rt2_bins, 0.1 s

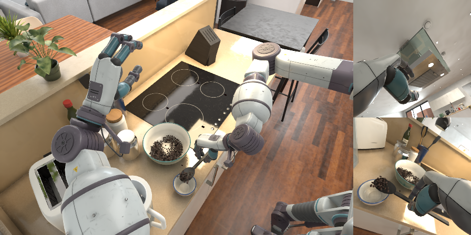R 512 138 80, 7 6 -100, 99 -9 7, 8, tips 20 44 152, 28 71 154, 5 71 154. L 688 262 563, 19 -98 -10, -3 9 -100, 46, tips 21 -24 153, 30 -91 154, 6 -92 154. Camera 328 578 861, 39 -54 -75, -81 -59 0

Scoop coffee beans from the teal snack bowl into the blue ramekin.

0 127 129 125 127 127 126 255 128 128 128 128 127 127 128 128 128 128 128 128 128 128 128 155 128 128 128 128 128 128 128 128 128
